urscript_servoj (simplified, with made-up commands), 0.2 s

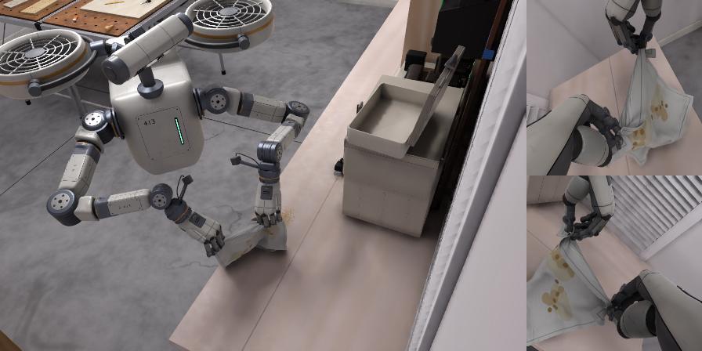R joints 72 29 -85 111 50 -57 36, 421 55 189, 7 6 -100, 63 77 9, 0, tips 18 53 119, 18 62 127, 4 50 121, -12 52 122, -28 54 109. L joints 19 66 -19 125 66 -77 12, 376 230 188, -14 8 -99, -87 47 16, 0, tips 16 -46 121, 21 -61 125, 3 -58 125, -12 -54 122, -28 -55 109. Torso joints 743. Camera 1235 44 1207, -71 16 -69, 30 95 -9
right: servoj([1.2613, 0.5141, -1.4815, 1.9419, 0.8762, -0.9906, 0.6359])
right: rq_move(255)
right: set_thumb([0.018, 0.053, 0.119])
right: set_index([0.018, 0.062, 0.127])
right: set_middle([0.004, 0.050, 0.121])
right: set_ring([-0.012, 0.052, 0.122])
right: set_little([-0.028, 0.054, 0.109])
left: servoj([0.3313, 1.1477, -0.3302, 2.1842, 1.1509, -1.3471, 0.2162])
left: rq_move(255)
left: set_thumb([0.016, -0.046, 0.121])
left: set_index([0.021, -0.061, 0.125])
left: set_middle([0.003, -0.058, 0.125])
left: set_ring([-0.012, -0.054, 0.122])
left: set_little([-0.028, -0.055, 0.109])
set_torso([0.743])

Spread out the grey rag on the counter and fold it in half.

right: servoj([1.1832, 0.4664, -1.4866, 1.7978, 0.7542, -0.8822, 0.6453])
right: set_thumb([0.019, 0.071, 0.109])
right: set_index([0.020, 0.039, 0.118])
right: set_middle([0.004, 0.051, 0.121])
left: servoj([0.3105, 1.0783, -0.3609, 2.0496, 1.0622, -1.2271, 0.1455])
left: set_thumb([0.019, -0.069, 0.109])
left: set_index([0.020, -0.042, 0.118])
left: set_middle([0.004, -0.049, 0.121])
left: set_little([-0.027, -0.055, 0.109])
